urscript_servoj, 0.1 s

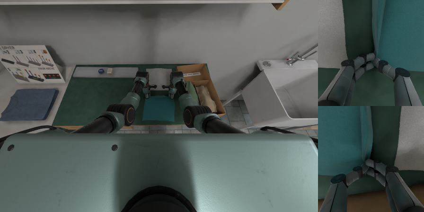R joints 31 -13 45 -8 -76 9, 556 -98 23, 0 6 -100, 100 0 0, 0, tips 0 -15 143, 12 -4 144, -12 -4 143. L joints 33 -13 42 -9 -75 9, 560 92 22, 0 -5 -100, -100 0 0, 0, tips 0 12 142, 12 1 144, -12 1 145. Torso joints 881. Base. Head 0 66. Camera 115 0 799, 41 0 -91, 0 -100 0
servoj([0.5455, -0.2264, 0.7822, -0.1424, -1.3344, 0.1524]) # right
rq_move(255) # right
set_thumb([0.000, -0.015, 0.143]) # right
set_index([0.012, -0.004, 0.144]) # right
set_middle([-0.012, -0.004, 0.143]) # right
servoj([0.5718, -0.2347, 0.7316, -0.1508, -1.3073, 0.1650]) # left
rq_move(255) # left
set_thumb([0.000, 0.012, 0.142]) # left
set_index([0.012, 0.001, 0.144]) # left
set_middle([-0.012, 0.001, 0.145]) # left
set_torso([0.881])
set_base([0.000, 0.000, 0.0000])
set_head([0.0002, 1.1491])

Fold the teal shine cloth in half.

servoj([0.4744, -0.2024, 0.9407, -0.0428, -1.4008, 0.0988]) # right
set_thumb([0.000, 0.004, 0.134]) # right
set_index([0.012, -0.019, 0.136]) # right
set_middle([-0.012, -0.015, 0.136]) # right
servoj([0.4943, -0.2115, 0.9035, -0.0515, -1.3860, 0.1068]) # left
set_thumb([0.000, -0.004, 0.134]) # left
set_index([0.012, 0.014, 0.136]) # left
set_middle([-0.012, 0.015, 0.136]) # left
